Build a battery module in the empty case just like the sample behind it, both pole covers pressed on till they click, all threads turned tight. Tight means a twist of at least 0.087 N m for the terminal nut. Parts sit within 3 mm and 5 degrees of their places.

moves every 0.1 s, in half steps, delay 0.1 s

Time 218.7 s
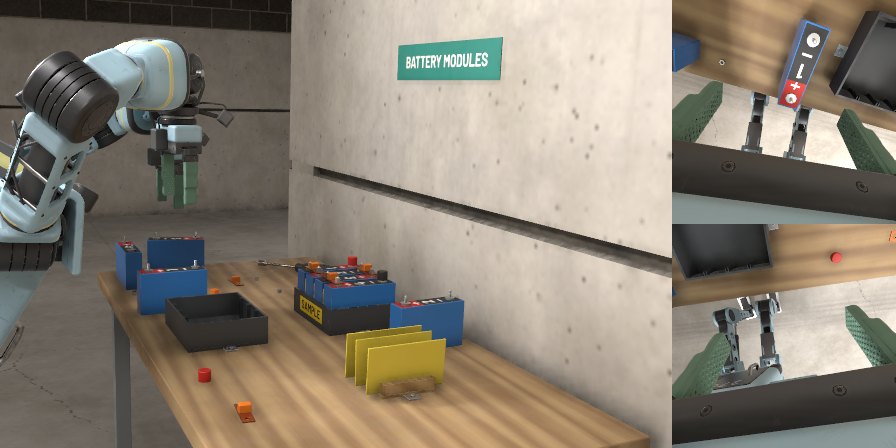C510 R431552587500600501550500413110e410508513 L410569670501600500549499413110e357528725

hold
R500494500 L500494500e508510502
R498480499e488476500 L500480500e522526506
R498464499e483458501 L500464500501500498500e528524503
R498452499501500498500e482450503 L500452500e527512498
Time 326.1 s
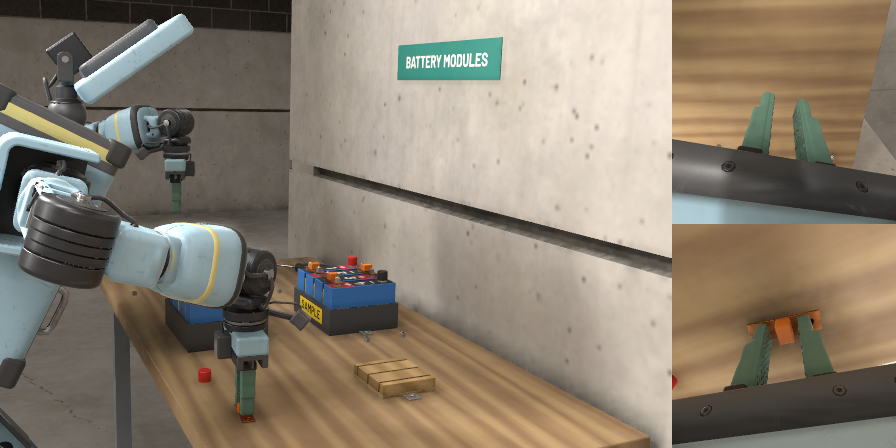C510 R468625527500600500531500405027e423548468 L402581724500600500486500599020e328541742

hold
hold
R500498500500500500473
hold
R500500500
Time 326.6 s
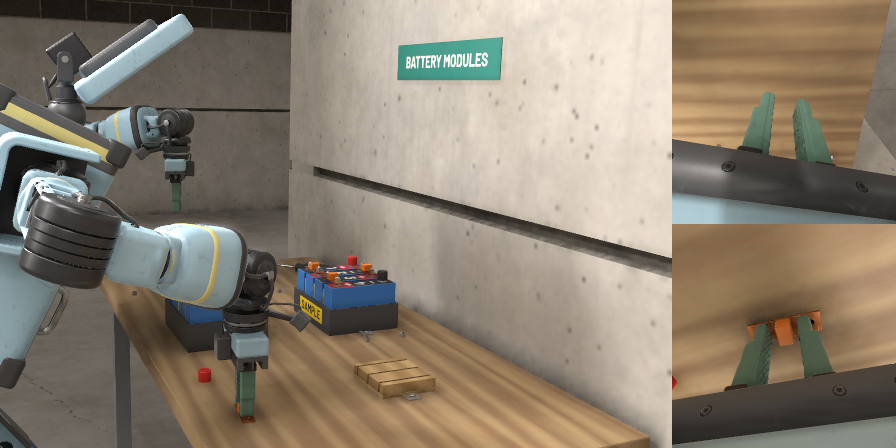C510 R468625527500600500531500405019e424548468 L402581724500600500486500599020e328541742

hold
R499498502
R495490516
R490476536500498500500
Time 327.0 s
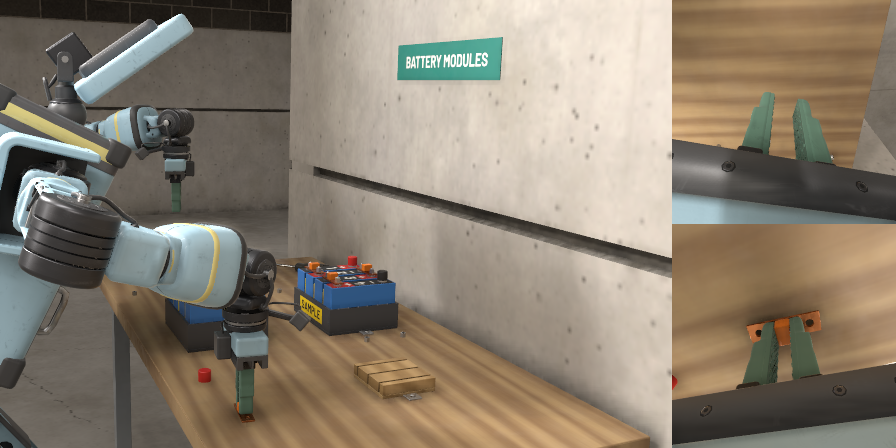C510 R468624528500600500531500405013e424548468 L402581724500600500486500599020e328541742

R480454568500496500500
R474436597500496500500
R468428611500496500500
R464424618501496503500e599496564
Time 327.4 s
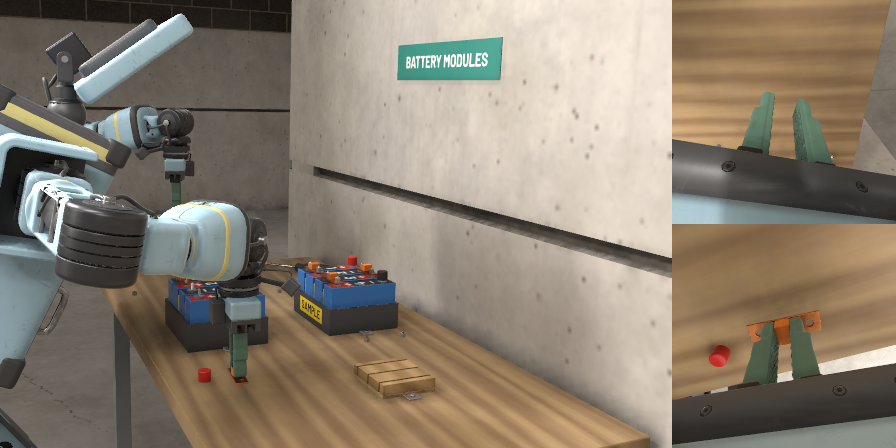C510 R463613544501600500533500406013e431550472 L402581724500600500486500599020e328541742

R461424619501496503500
R457428617500494500500
R453442616500494500500
R451458615500496500500e589470627
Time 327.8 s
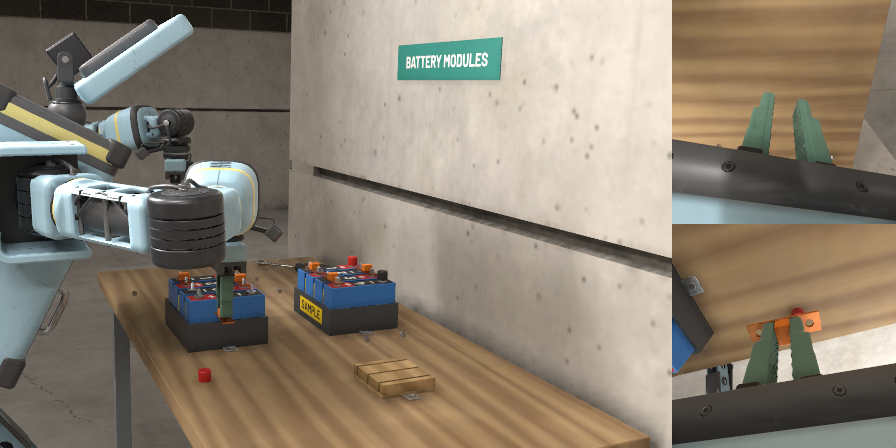C510 R453597570500600500537500407013e453547490 L402581724500600500486500599020e328541742

R450478614500496500500
R446492612502496501500
R446500605502496501500
R451502592502496501500e528490620
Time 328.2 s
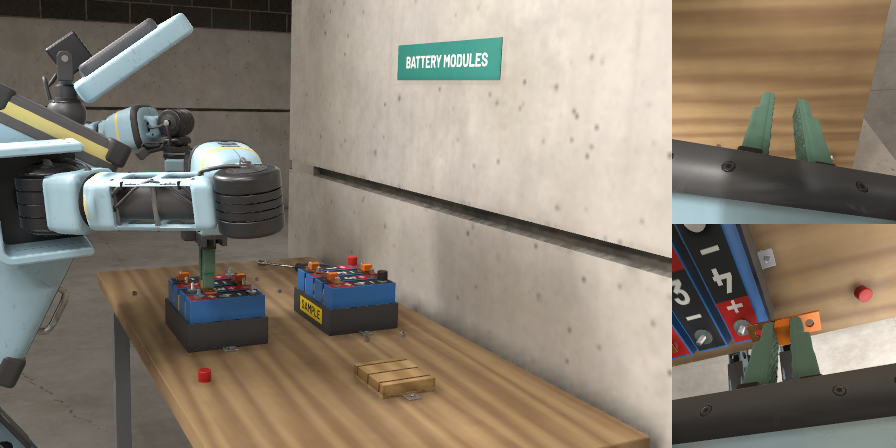C510 R441593594500600500540500408013e470543519 L402581725500600500486500599020e328541742

R466504568
R479502543502498501500
R490502517
R498500503
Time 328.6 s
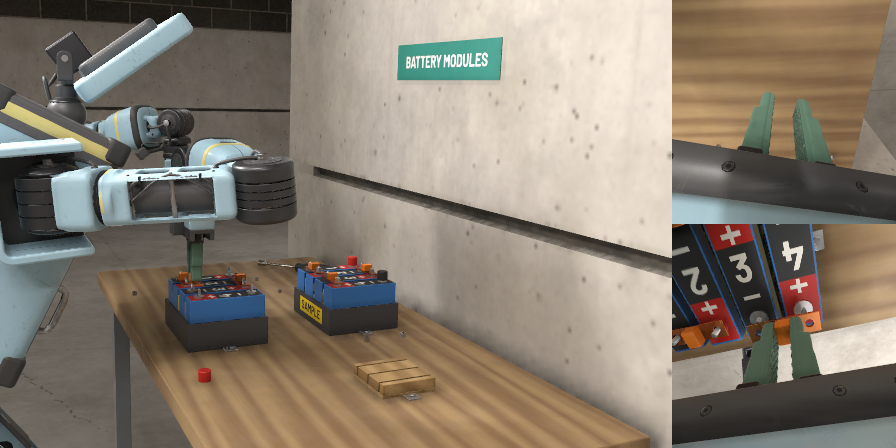C510 R434594607499600500542500409013e473542540 L402581725500600500486500599020e328541742

hold
hold
R503502502
R505504503501498498500
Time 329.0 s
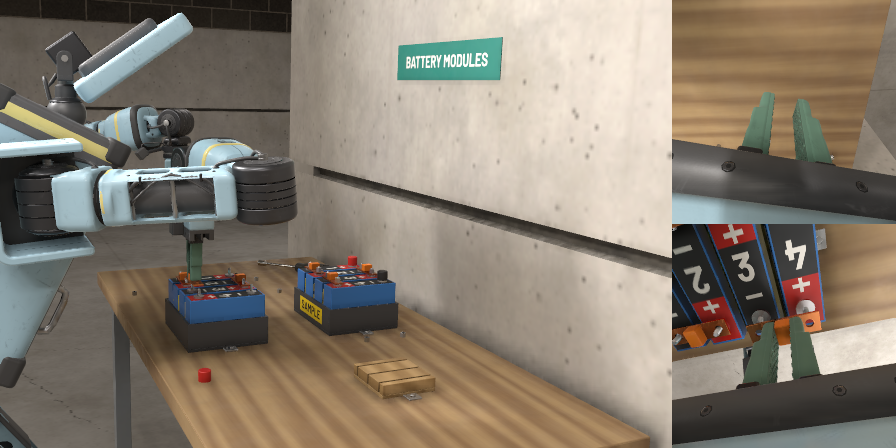C510 R434594607499600500542501409013e474542541 L402581724500600500486500599020e328541742

R503506502
R500506500
R500510500
R500514500
